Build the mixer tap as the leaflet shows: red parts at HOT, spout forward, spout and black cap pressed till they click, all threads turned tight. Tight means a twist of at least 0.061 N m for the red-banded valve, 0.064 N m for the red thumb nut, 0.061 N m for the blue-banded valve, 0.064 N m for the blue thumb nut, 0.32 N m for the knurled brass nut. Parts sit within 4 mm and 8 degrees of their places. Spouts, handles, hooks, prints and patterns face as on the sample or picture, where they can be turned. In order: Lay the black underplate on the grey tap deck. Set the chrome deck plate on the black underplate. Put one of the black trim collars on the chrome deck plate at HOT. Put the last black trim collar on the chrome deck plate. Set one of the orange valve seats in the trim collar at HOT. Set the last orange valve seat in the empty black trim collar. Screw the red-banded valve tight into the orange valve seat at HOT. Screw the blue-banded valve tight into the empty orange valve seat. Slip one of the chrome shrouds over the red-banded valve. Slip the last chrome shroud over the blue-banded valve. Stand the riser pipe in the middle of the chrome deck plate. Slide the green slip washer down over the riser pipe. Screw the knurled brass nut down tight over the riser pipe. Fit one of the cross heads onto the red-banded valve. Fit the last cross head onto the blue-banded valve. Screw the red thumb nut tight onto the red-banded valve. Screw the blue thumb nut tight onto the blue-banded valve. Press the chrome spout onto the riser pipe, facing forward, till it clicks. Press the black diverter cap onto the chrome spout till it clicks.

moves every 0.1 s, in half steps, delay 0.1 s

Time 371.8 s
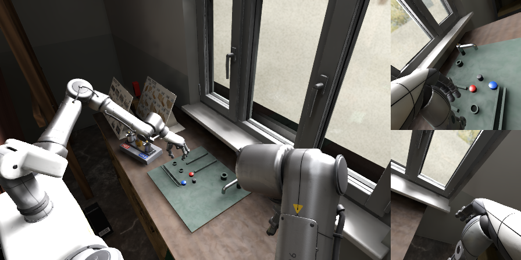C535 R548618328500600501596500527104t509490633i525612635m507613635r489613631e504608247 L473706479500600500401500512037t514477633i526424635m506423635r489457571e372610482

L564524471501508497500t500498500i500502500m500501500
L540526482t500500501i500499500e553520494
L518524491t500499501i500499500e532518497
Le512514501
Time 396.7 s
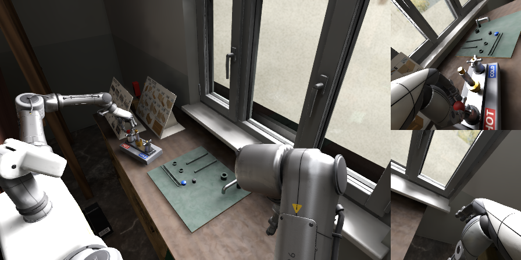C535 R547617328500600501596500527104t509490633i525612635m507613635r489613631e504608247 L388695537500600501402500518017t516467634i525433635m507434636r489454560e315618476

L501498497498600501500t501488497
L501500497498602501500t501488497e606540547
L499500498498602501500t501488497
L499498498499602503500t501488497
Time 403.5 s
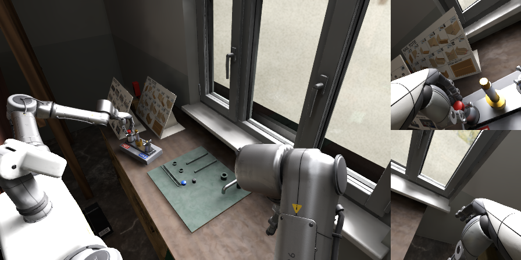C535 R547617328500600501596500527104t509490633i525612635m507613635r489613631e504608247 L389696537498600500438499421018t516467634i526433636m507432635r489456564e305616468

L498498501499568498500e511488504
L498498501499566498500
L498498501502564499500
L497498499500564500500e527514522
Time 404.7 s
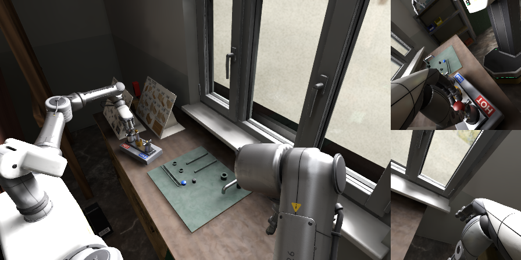C535 R547618328500600500596500527104t509490633i525612635m507613635r489613631e504608247 L388696537502600501450500587018t516467634i526433636m507432636r489455563e340629486

L501498497500584504500
L501498497497540504500
L498498496499510503500
hold
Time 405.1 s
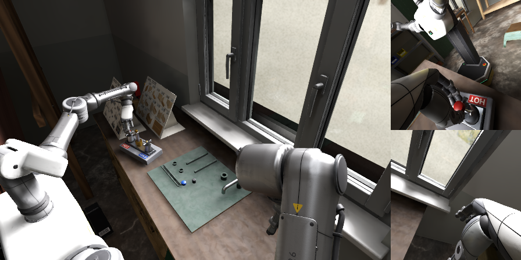C535 R548618328500600501596500527104t509490633i525612635m507613635r489613631e504608247 L388696537501600500486500599018t516468634i526433636m507433635r489455563e351631488

hold
hold
L499498498501518502500t501487496i499506498m499505498
L499498498500538500500t502479494i498510497m499508497
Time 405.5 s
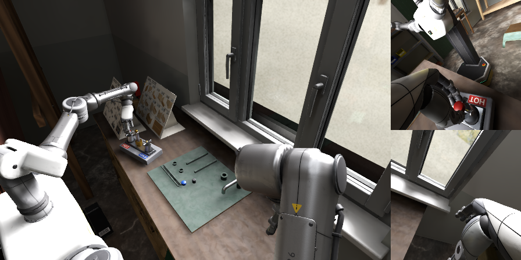C535 R547617328500600501596500527104t509490633i525612635m507613635r489613631e504608247 L388696537500600500492500600018t516467634i526434636m507433635r489455563e352631488

L499500498500544500500t502476492i498512496m499510496r500499498e535504503
L501500497501544502500t502477492
L498498496501544502500t502478492r500499498
L498498496500542500500t502478492e521496503
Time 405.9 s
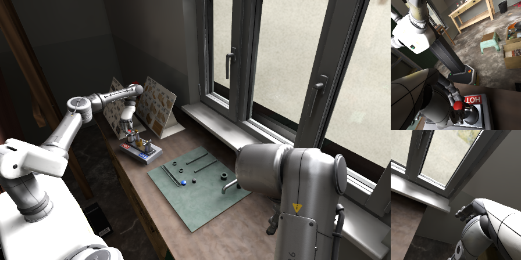C535 R548618328500600501596500527104t509490633i525612635m507613635r489613631e504608247 L388696538500600500524500597016t516466634i526434636m506434635r489454561e356631488

L498498496498526501500t502478492
L498498496501510502500t501478492
Lt501478492
Lt501478492
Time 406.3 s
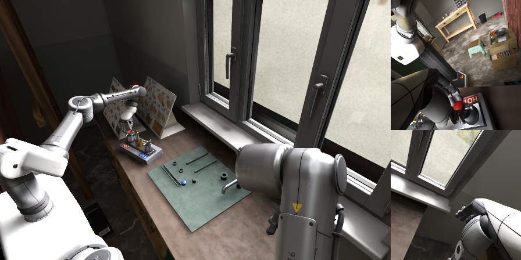C535 R548618328500600501596500527104t509490633i525612635m507613635r489613631e504608247 L388696537500600500536500593017t516467634i526434636m506433635r489454561e357630488

Lt501483495i498509497m500507497
Lt500494498i499503499m500502499
Lt500501500i500499500m500499500
hold
Li500499500m500499500
Lt500500499i500499500m500499500
Lt500502500i500497500m500497500
Lt499506500i500492500m500493500r500501503
Lt499507500r500502506
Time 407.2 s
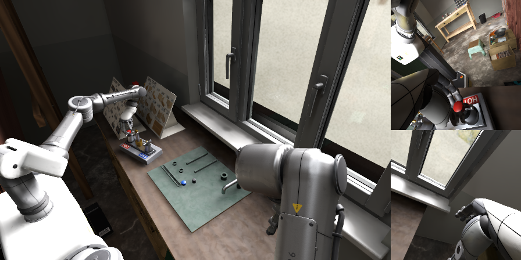C535 R548618328500600501596500527104t509490633i525612635m507613635r489613631e504608247 L388696537500600500536500593025t515471634i526429636m506429635r489454561e357630488

Lt499504500r500503507
Lt500501500i499499500m501498500r500501506
Lr500501504
Lr500500503
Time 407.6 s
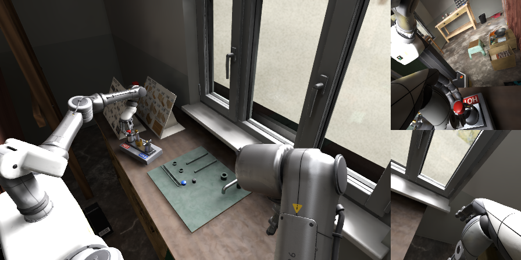C535 R548618328500600501596500527104t509490633i525612635m507613635r489613631e504608247 L388696537500600500536500593034t514475634i526425636m507424635r489456569e357630488

hold
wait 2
L500498500500486500500
L500496500500468500500
L499496498500450500500
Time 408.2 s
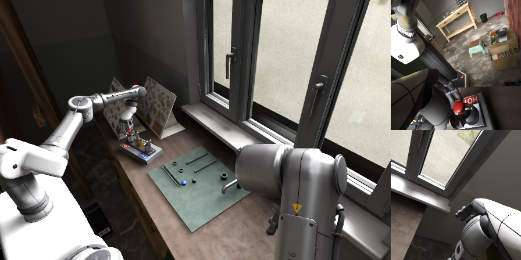C535 R548618328500600501596500527104t509490633i525612635m507613635r489613631e504608247 L389695538500600500525500597034t514475634i525425636m507424635r489456571e357631488

L497498499500436500500e488498499
L497498499500420500500
L499498498501406497500
L496498497501398497500e408476486
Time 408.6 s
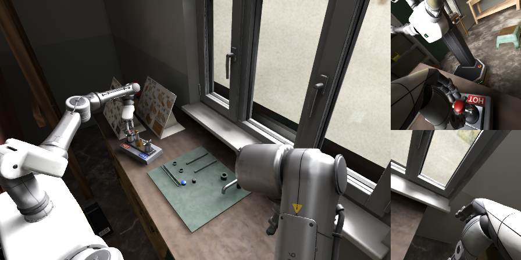C535 R548618328500600501596500527104t509490633i525612635m507613635r489613631e504608247 L389696538499600500476499597034t514475634i525425636m507424635r489456571e348629487

L496496497501396497500
L498494496501396497500
L498496496501398497500e401464462
L498496496501398497500
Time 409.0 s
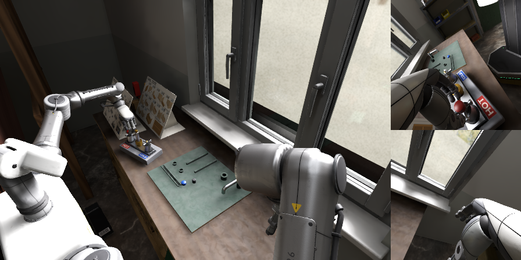C535 R547617328500600501596500527104t509490633i525612635m507613635r489613631e504608247 L389696538498600500410499544034t514475634i525425636m507424635r489456571e326621481

L498498496501398497500
L498498496502408499500
L499498498504420498500
L499498498504426498500
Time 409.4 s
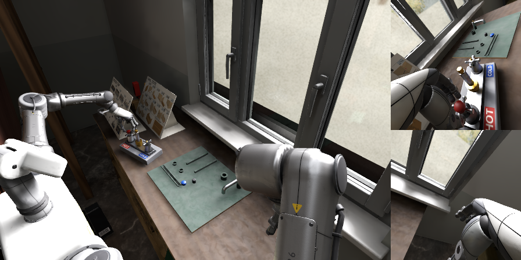C535 R547617328500600501596500527104t509490633i525612635m507613635r489613631e504608247 L388696538498600499401498483034t514475634i525425636m507424635r489456571e310616472

L501498497504432498500
L502496495504434498500
L502498495502434499500
L502498495502428499500
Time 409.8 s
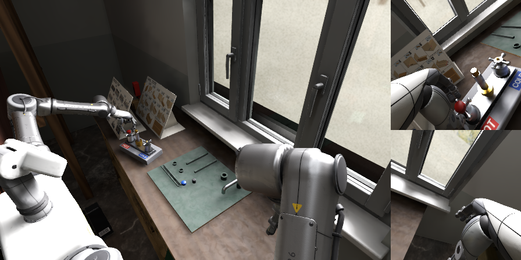C535 R548618328500600501596500527104t509490633i525612635m507613635r489613631e504608247 L388695538499600499423498436034t514475634i525425636m507424635r489456571e305616468

L504498498504422498500
L502498499504412498500e527498518
L502498499502402499500
L500496500502398499500
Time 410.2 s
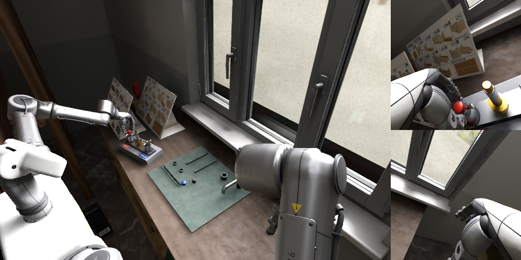C535 R547617328500600501596500527104t509490633i525612635m507613635r489613631e504608247 L389695538500600500485500401034t514475634i525425636m507424635r489456571e310616472

L499500498501398502500
L499500498499398503500e592494541
L501498497499396503500
L501496497499396503500
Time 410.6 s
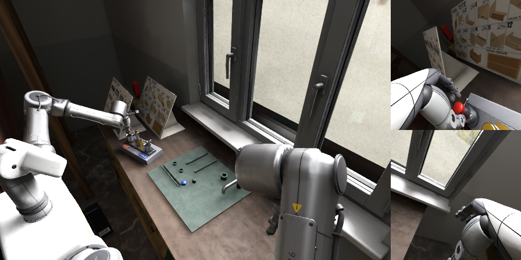C535 R548618328500600500596500527104t509490633i525612635m507613635r489613631e504608247 L389696538501600500550500413034t514475634i525425636m507424635r489456571e326616480

L500498496499396503500
L500498496499424503500
L500498496499466503500
L498498496498492501500e520496504
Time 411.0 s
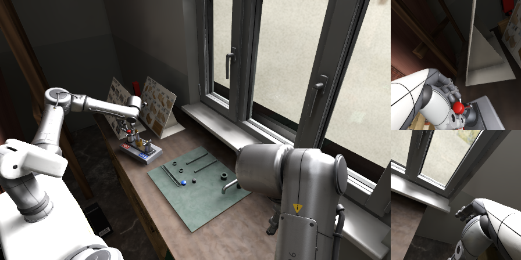C535 R548618328500600500596500527104t509490633i525612635m507613635r489613631e504608247 L389695538500600501592500460034t514475634i525425636m507424635r489456571e339617484

hold
hold
Li500501500
L497502499t501496500i500505500m500503500
